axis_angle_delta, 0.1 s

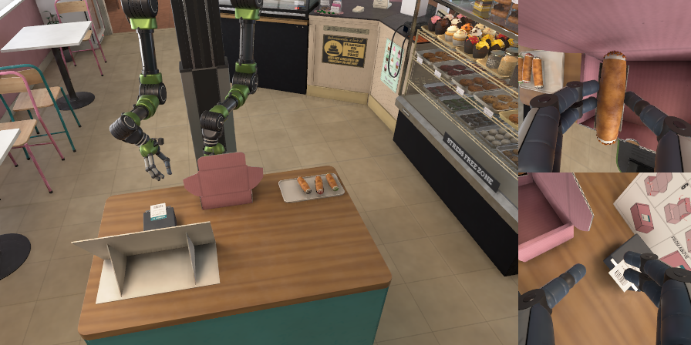R 555 -212 193, 54 37 -76, 81 -49 33, 45, tips 0 -31 145, 12 31 147, -12 30 146. L 523 48 125, 34 47 -82, 0 -87 -50, 29, tips 0 31 145, 12 -15 146, -12 -15 146. Base. Camera 1808 10 1123, -78 10 -62, 16 99 -4

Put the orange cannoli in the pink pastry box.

right position: 0.0 0.0 0.0; gripper: 4.5; thumb: 0.0 0.0 0.0; index: 0.0 0.0 0.0; middle: 0.0 0.1 0.0
left position: 0.0 0.3 -1.2; rotation: -0.48 0.61 -0.64 0.1; gripper: 1.4; thumb: 0.0 -0.6 -0.1; index: 0.0 0.4 -0.2; middle: 0.0 0.4 -0.1
base: 0.0 0.0 0.0
